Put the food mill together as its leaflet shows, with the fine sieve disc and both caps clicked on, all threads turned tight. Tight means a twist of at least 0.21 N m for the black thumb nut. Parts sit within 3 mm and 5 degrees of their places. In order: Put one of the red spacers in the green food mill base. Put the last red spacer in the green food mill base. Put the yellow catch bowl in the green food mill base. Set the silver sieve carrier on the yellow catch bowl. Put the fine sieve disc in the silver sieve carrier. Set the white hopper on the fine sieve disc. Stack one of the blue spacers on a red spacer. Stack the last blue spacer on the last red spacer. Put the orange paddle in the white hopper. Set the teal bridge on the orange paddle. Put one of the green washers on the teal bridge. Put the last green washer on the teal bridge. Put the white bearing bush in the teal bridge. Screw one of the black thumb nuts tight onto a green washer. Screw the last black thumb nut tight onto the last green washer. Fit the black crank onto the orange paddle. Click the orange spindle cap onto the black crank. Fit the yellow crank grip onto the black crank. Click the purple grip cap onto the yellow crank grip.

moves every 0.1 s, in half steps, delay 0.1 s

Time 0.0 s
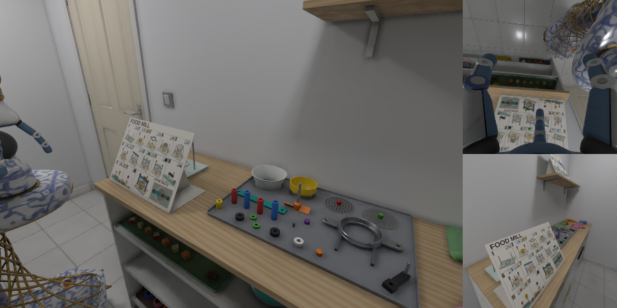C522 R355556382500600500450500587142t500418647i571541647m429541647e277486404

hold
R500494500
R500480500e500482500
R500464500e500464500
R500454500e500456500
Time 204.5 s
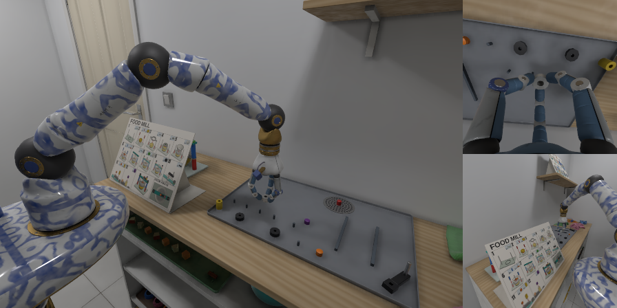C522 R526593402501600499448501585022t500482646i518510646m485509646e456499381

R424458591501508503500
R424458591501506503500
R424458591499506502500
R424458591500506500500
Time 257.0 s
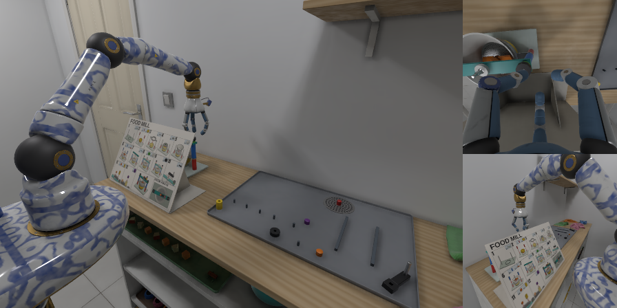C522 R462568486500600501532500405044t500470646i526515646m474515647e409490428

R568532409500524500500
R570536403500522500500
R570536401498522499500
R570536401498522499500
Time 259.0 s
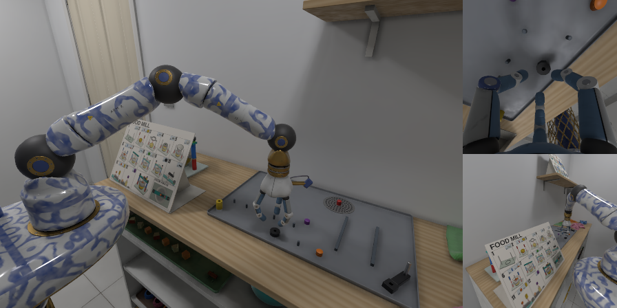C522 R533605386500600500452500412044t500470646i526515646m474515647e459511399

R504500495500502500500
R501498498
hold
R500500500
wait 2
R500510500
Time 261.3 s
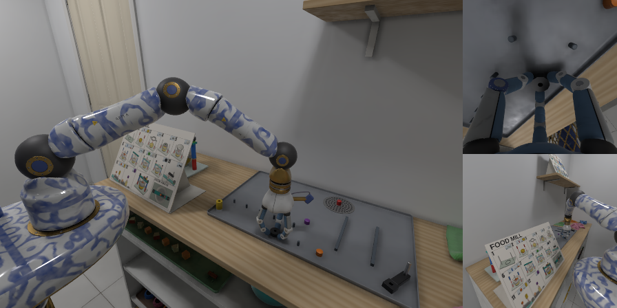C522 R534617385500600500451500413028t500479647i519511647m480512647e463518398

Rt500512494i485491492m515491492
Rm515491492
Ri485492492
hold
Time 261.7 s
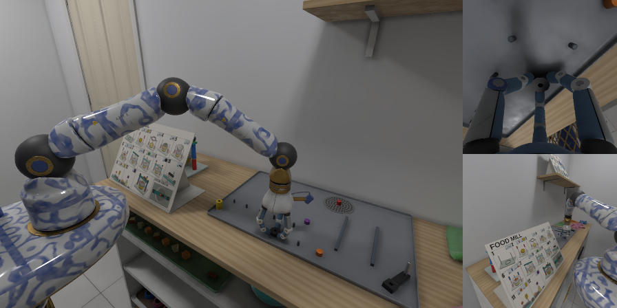C522 R534617385500600500451500413025t500480646i518510646m481511646e463518398

hold
R500484500
R500466500
R497442501
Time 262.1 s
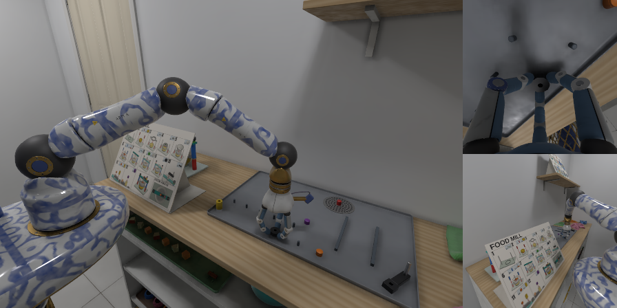C522 R535615385500600500451500413025t500480646i518510646m481511646e462517398

R495424509
R488422523
R479432537500496500500
R479454539500472500500
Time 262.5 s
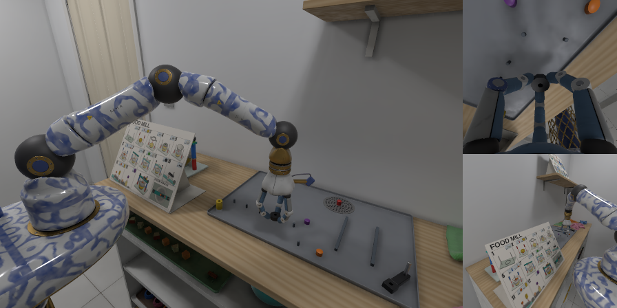C522 R533601387500600500451500413025t500480646i518510646m481511646e458509399

R482474534500444500500
R478486541499428502500
R472486554499420502500
R466484567500418500500
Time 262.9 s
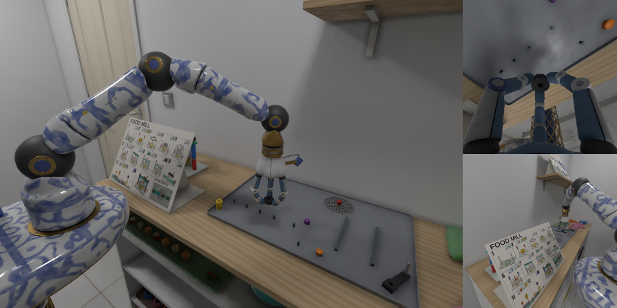C522 R529594396500600500485500401025t500480646i518510646m481511646e452502401

R462482572500418500500
R459482575500418500500
R456482578499420502500
R454480577499418502500
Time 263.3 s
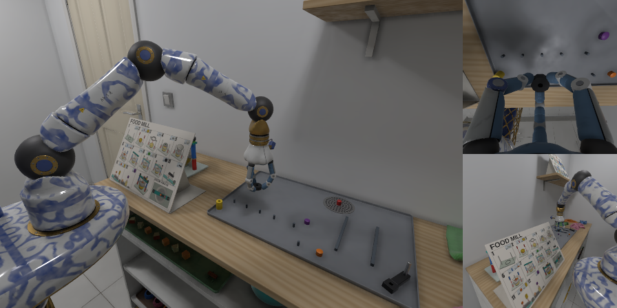C522 R522591409501600500539499408025t500480646i518510646m481511646e446496404

R454480576500418500500
R450482574502418501500i484492492m516493492
R449482572501420503500
R448480569499418502500
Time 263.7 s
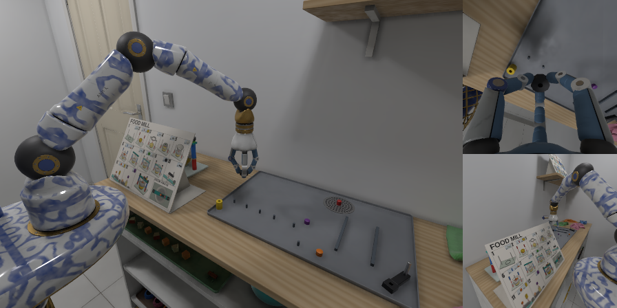C522 R512587426501600500586499448025t500480646i518510646m481511646e439491406

R447482565500418500500
R448482561500418500500
R447484560499418502500
R445484560499418502500
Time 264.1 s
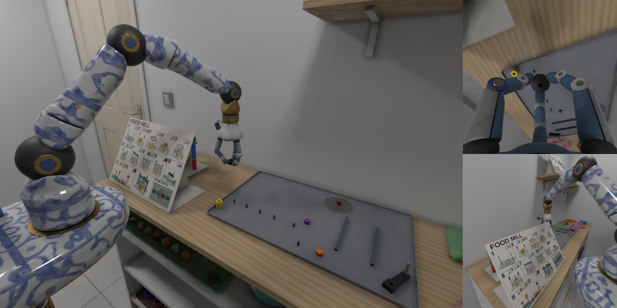C522 R499582443501600500599499517025t500480646i518510646m481511646e433487407

R445482558500420500500
R443480557502420501500
R439482558501418503500
R438484560499418502500
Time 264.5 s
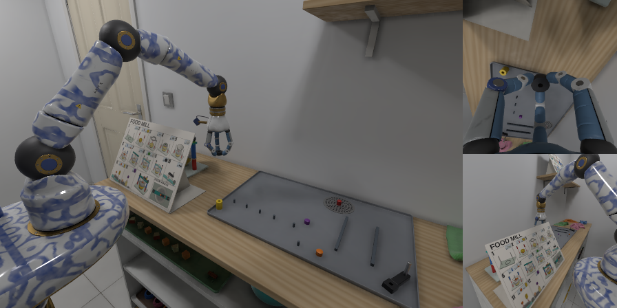C522 R487578456501600500570499571025t500480646i518510646m481511646e429485407

R438482560500420500500m515491493
R439480558500420500500
R437480557500418500500
R438482560501418503500
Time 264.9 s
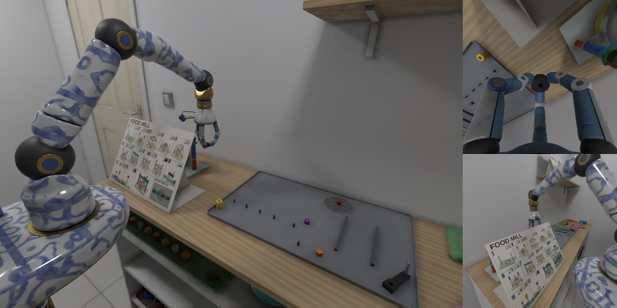C522 R473574469501600500515500599025t500480646i518510646m481511646e426484409

R438484560501418503500
R439484558500420500500
R439482558500418500500
R438482560500418500500
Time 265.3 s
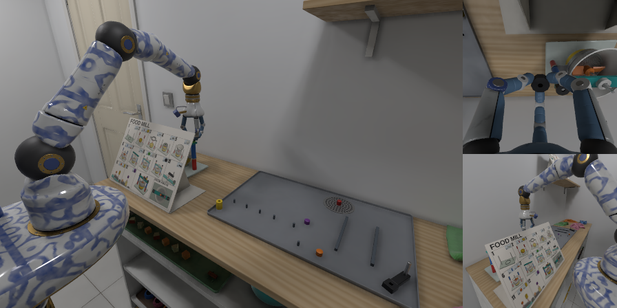C522 R459571482500600500455500589025t500480646i518511646m481511646e424485413

R438482560502418501500
R437482557502418501500
R436482559500418500500
R438482560500420500500
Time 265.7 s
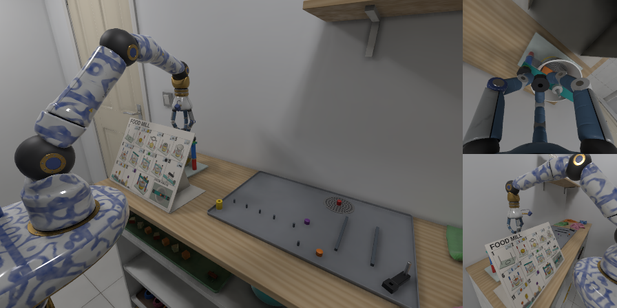C522 R446567495500600500411500545025t500480646i518511646m481511646e423489419

R439484558502420501500
R439482558502418501500
R439482558500418500500
R448486550500418500500t500510496i484492492m516492492
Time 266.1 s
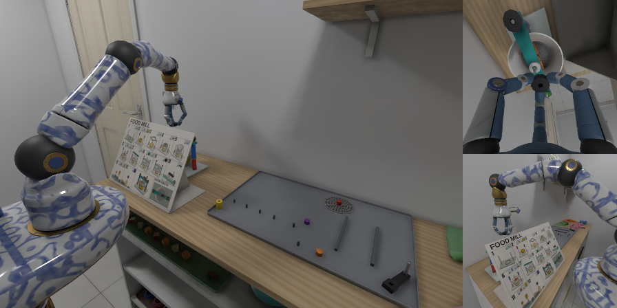C522 R432563508500600500401500484025t500480646i518511646m481511646e420496429

R457490541502420501500
R467494529502432501500
R473502525502446501500
R472526529500468500500
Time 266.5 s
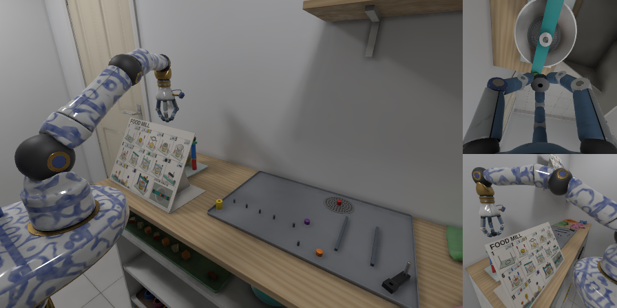C522 R423560517500600500423500437026t500480646i518511646m481511646e416504437

R469544532
R478534522
hold
hold
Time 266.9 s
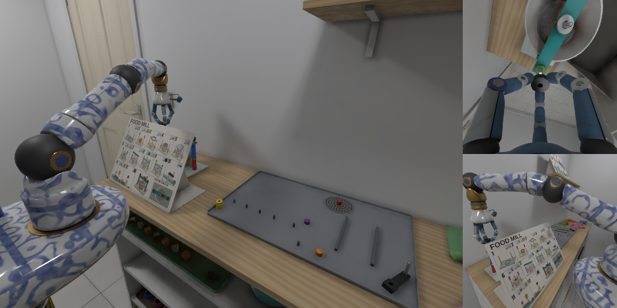C522 R417567524500600499436499423026t500480646i518511646m481511646e412511443

hold
R500512500
R500524500
R500518500
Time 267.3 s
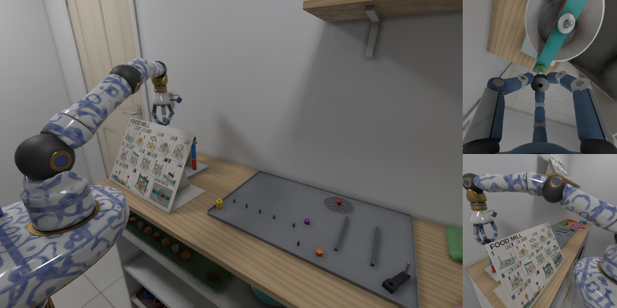C522 R417568524500600500436500423026t500480646i518511646m481511646e412511443

R500508500
hold
R500500500
hold
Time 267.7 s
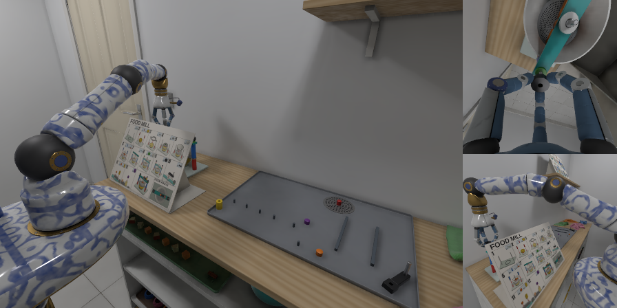C522 R417571524500600500436500423026t500480646i518511646m481511646e413511443

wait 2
R499506497
R499514497
R499514497
R500510500
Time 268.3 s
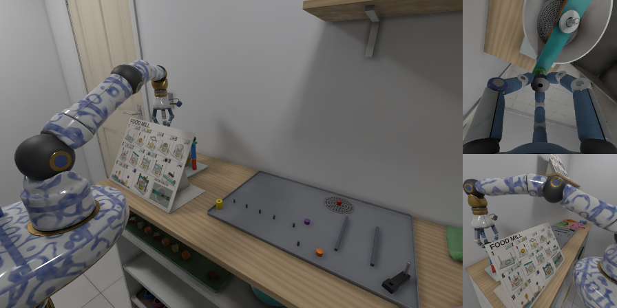C522 R416572523500600500436500423026t500480646i518511646m481511646e413511443

R500508500
R500508500
R500506500
R500504500
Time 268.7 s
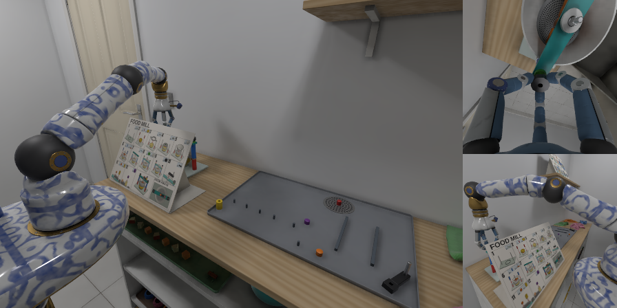C522 R416574524500600500436500423026t500480646i518511646m481511646e414511443

hold
hold
hold
R501502498503500499500t500509496i486493493m515494493
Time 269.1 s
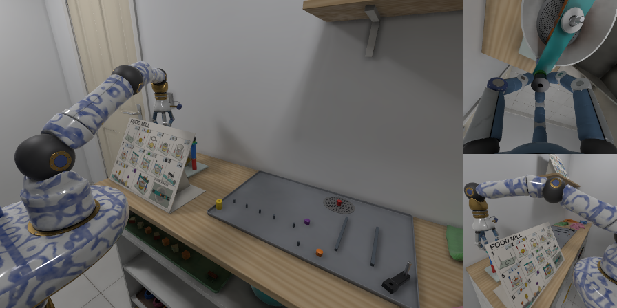C522 R416575524500600500436500423026t500480646i518511646m481511646e414511443

R501504498t500508497i487494494m513494494
R501506498t500507497i488494494m512495494
R500506500500506500500i489495495m512495495
R500504500500536500500t500506498m511495495
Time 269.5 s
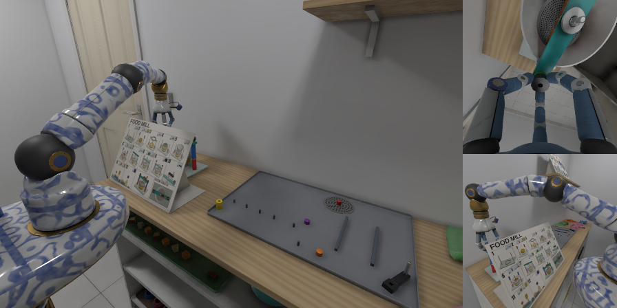C522 R416576523501600501436501423026t500480646i518511646m481511646e415510442

R500502500500570500500m511494495
R500502500500596500500t500507497i488495494
R500502500500612500500
R500502500499616502500
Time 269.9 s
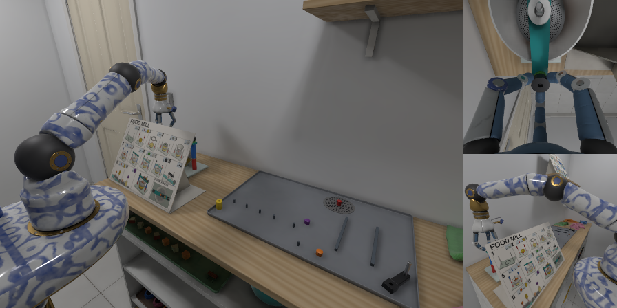C522 R416576523501600501408501460026t500480646i519510646m482512646e413509442

R500502500501618503500e496496501
R500502500500618500500t500509497i485494494m513492494
R500502500500616500500t500509496i484494493
R499502502499618502500t500509496m514491493
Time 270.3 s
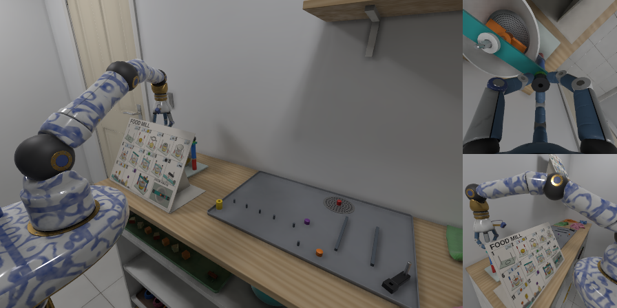C522 R416576523501600501416501555026t500480646i519510646m482511646e411508442

R500502500501616503500i484495493m513492494
R499502502500616500500m512493494
R499502502500618500500
R499502502502616501500
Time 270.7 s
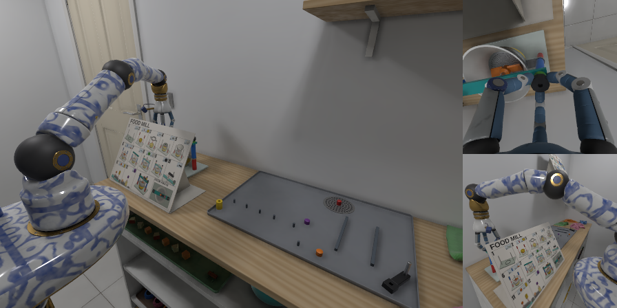C522 R416576523501600500489500599026t500480646i518510646m482511646e407508443

R502502501502616501500
R502502501499618502500t500510496m514493493
R501500503499618502500
R501502503502616501500
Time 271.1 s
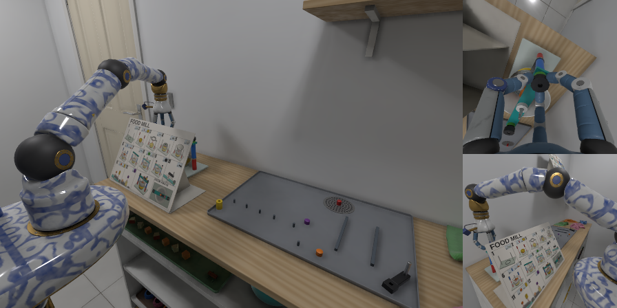C522 R416576523501600500570499571026t500480646i518510646m481510646e404507443

R502502501502616501500
R502500501500616500500
R502500501500616500500
R502502501500618500500
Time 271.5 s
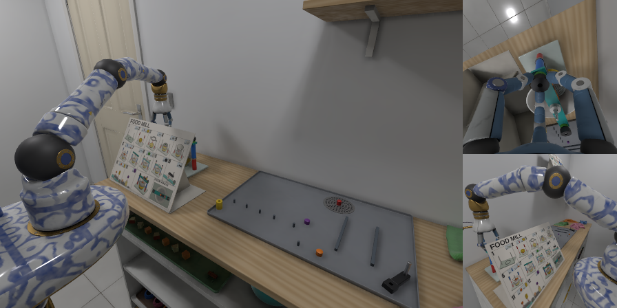C522 R416576523501600500600499492026t500480646i518510645m481510646e401507444

R502502501502618501500
R502500501502616501500
R502500501500612500500t500508497i488496495m511494495
R502502501500590500500t500503499i496498499m504498499
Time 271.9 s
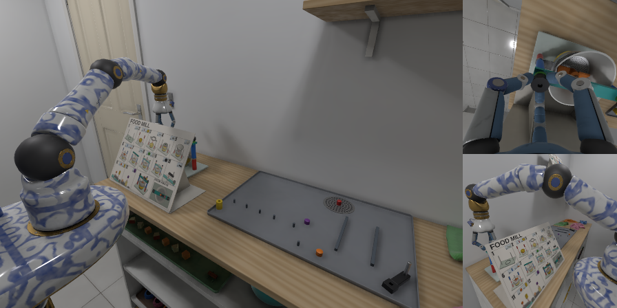C522 R416576523500600501557501418026t500480646i518510645m481511646e397507444

R500500500500562500500t500499500i501500500m500501500
R501500498500532500500t500498500i501500500m499500500
Rt500498500i501501500m499501500
Rt500498500i502502500m498501500
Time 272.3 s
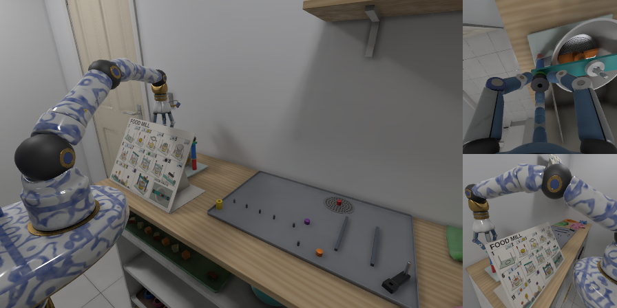C522 R416576523501600501521501402029t500478646i520510646m480512646e395507444

R500500500500500500500t500494500i505503500m495503500
Rt500494500i504503500
Ri504502500
R500500500500494500500
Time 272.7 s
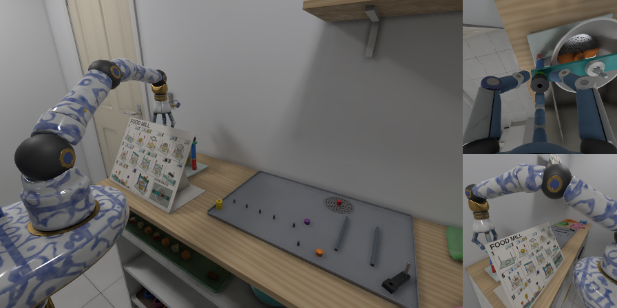C522 R416576523501600501521501402040t500472646i524513646m475514646e395507444

R500498500500462500500i501501500
R500498500500428500500
R500498500500402500500
R503500499501390498500
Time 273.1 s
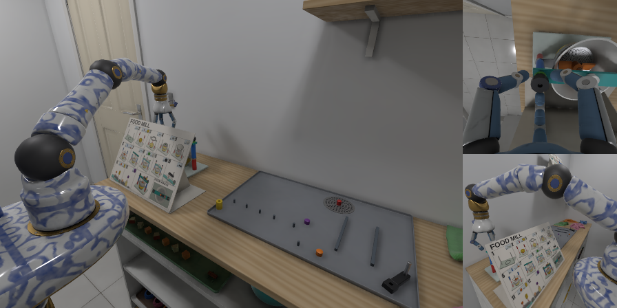C522 R416576523501600501555500417042t500471646i525514646m474515646e396507444

R500500500501384498500
R500498500498384499500
R500498500498382499500
R503500499500384500500
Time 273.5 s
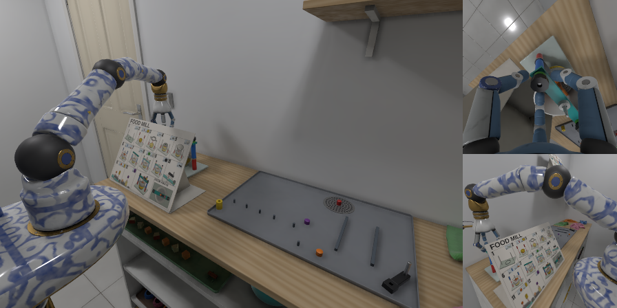C522 R416576523501600501598499478042t500471646i525514646m474515646e399507444

R501500498500382500500
R500500500500382500500
R500500500500384500500
R500500500501384498500
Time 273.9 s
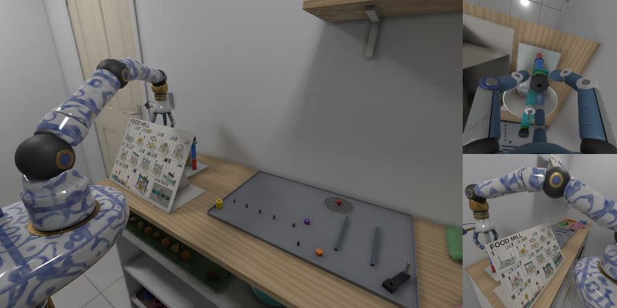C522 R416576523501600501571499570042t500471646i525514646m474515646e403507443

R500498500499382497500
R500498500498384499500
R500500500500384500500
R501500498500384500500
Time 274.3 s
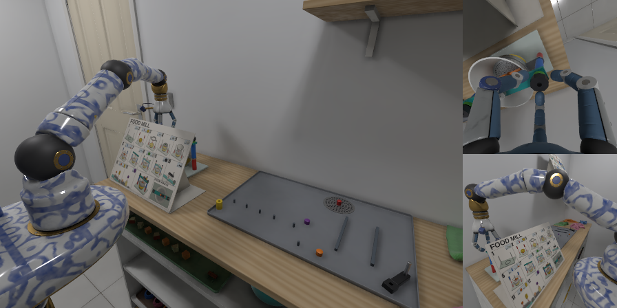C522 R416576523501600501491500600042t500471646i525514646m474515646e406507443

R501500498501384498500
R500500500501384498500
R500500500498382499500
R500500500498384499500
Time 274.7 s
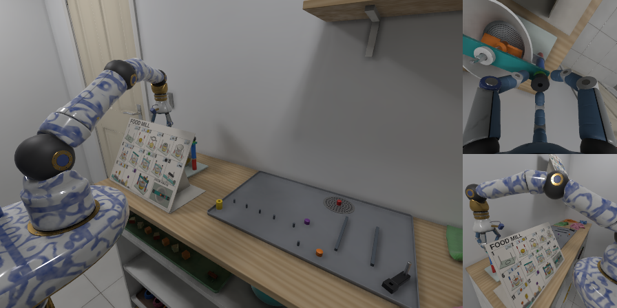C522 R416576523501600501417500556042t500471646i525514646m474515646e409507442

R500500500501384498500e519506500
R501500498501384498500
R500500500500382500500
R500500500500388500500t500502500i499499500m502499500
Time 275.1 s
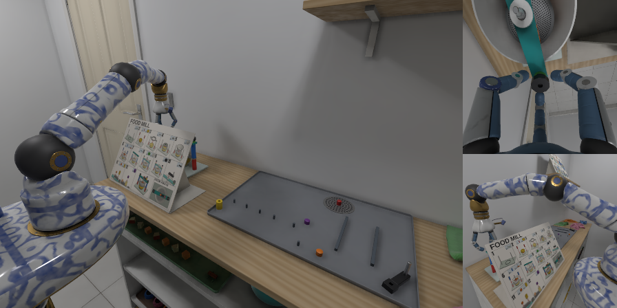C522 R416576523501600501404501471042t500471646i525514646m474515646e413509442

R500498500501412498500t500504500i497498500m503498500
R501498498501438498500m503498500
R498500499500466500500t500504500i497498500m503498500
Rt500504500i497498500m503498500
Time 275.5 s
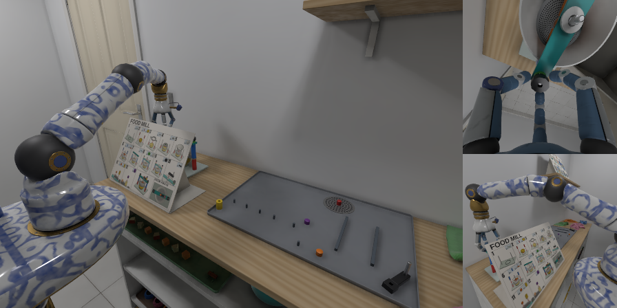C522 R416576523501600501437501422036t500475646i523513646m477513646e415510442

Rt500504500i497498500m503498500
Rt500500501i499500500m501500500
R500500500500506500500t500506498i492496497m508496497
R500500500500538500500t500515493i482490490m518490490
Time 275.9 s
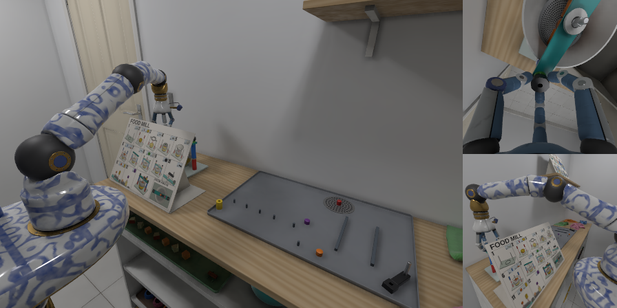C522 R416576523501600501439501421030t500478647i520511646m480512646e415510442

R500500500500572500500t500520489i476486485m524486485
R500498500500596500500t500517491i478488487m521487487
R501498498499610502500t500516492i479489488m519487489
R501498498501616503500
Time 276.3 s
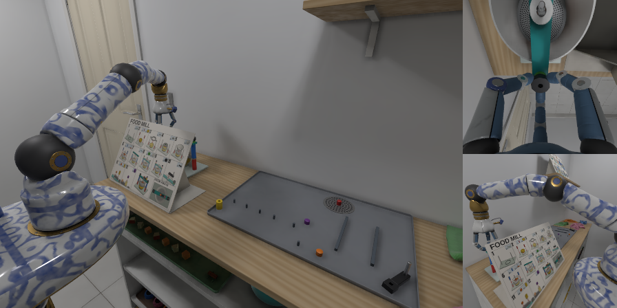C522 R416577523501600501409501458025t500480645i519510645m483511645e413510442

R500498500500618500500i478488488
R500498500500618500500
R500498500500616500500
R500498500502616501500
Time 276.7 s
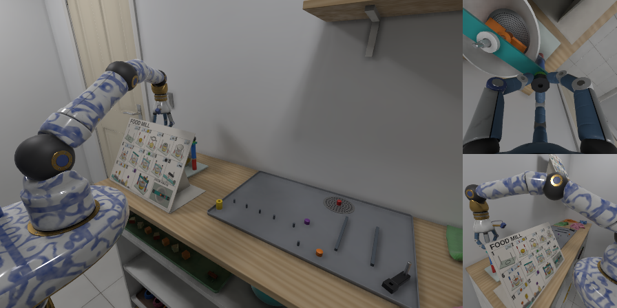C522 R416577523501600500415501553025t500480645i519510645m483511645e410508442

R500498500502618501500
R500498500501618503500
R499498502499616502500i479489488m518488489
R500498500500618500500
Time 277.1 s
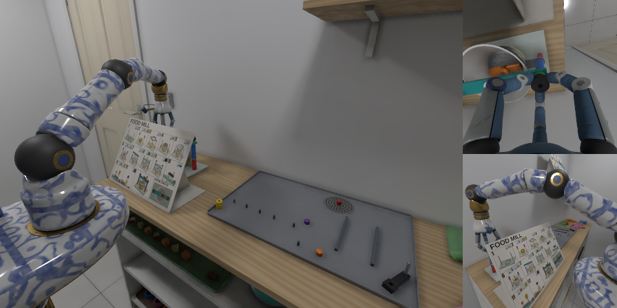C522 R416577523501600501477499597025t500480645i518510645m483510645e407507442

R500498500500618500500
R502498501502616501500
R502498501502616501500e494498500
R502498501502616501500
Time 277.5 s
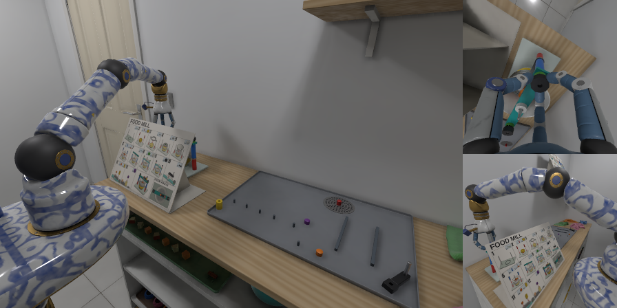C522 R416577523501600501569499572025t500479645i518510645m482510645e403507443

R502498501500618500500
R502498501500618500500
R502500501502618501500
R502498501502618501500
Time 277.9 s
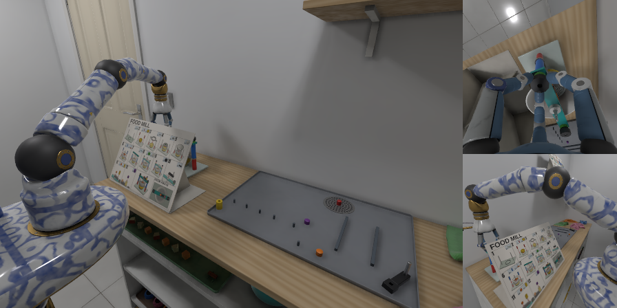C522 R416577523501600500600499492025t500479645i518510645m482509645e401507443

R502498501500616500500
R502500501500618500500
R502500501500614500500t500512495i485490492m515492492
R502498501500590500500t500504499i495496498m505497498
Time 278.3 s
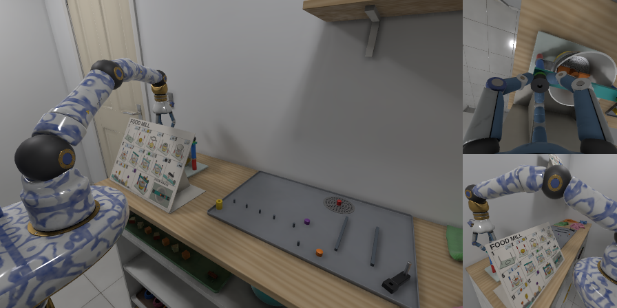C522 R416577523501600501557500418025t500479645i517511645m482510645e397507444

R500498500500562500500t500499500i501500500m500499500
R501500498500532500500t500499500i501501500m499500500
Rt500498500i501501500m499500500
R500500500t500498500i501501500m498500500
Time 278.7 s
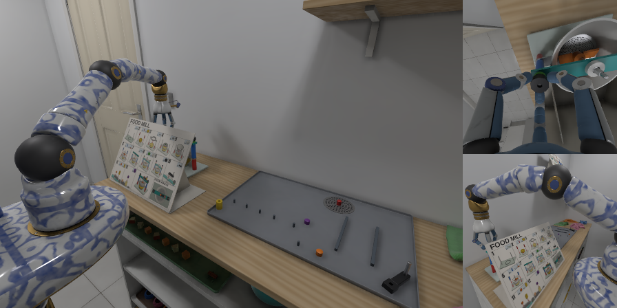C522 R416577523501600501521500402029t500477646i519511646m480511646e396508445

Rt500496500i503502500m497501500
Rm497501499
Rm498501500
R500500500500494500500t500498500i503502500m498502500
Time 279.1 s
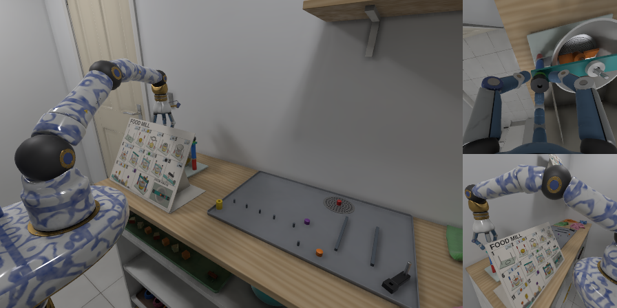C522 R416577523501600500521500402035t500474646i522513646m478512645e396508445

R500498500500464500500t500498500m498502501
R501498498500428500500i502501501
R503498499500402500500i502501501
R500498500500390500500
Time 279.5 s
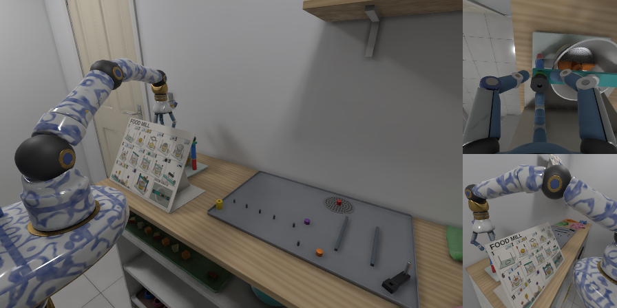C522 R416576523501600500555500417041t500471646i525514646m475514646e397508444

R500500500501384498500t500499500
R500500500501382498500
R500500500500384500500
R500500500500382500500
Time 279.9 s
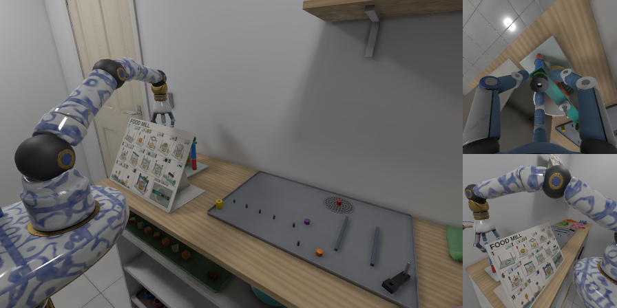C522 R416576523501600501599499490042t500470646i525515647m475514646e400507444

R501500498498384499500
R501498498498384499500
R500498500500384500500
R500500500500384500500
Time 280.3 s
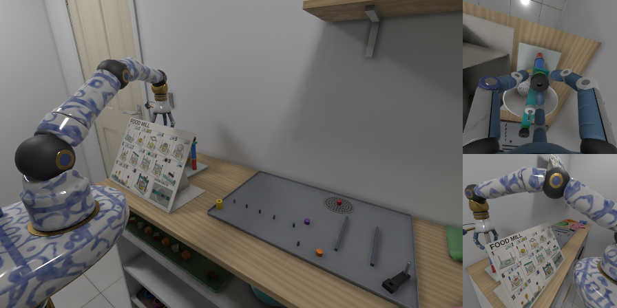C522 R416576523501600500578499562042t500470646i525515647m475514646e403507443

R500500500500382500500
R500500500500382500500
R500500500501384498500
R500500500501382498500
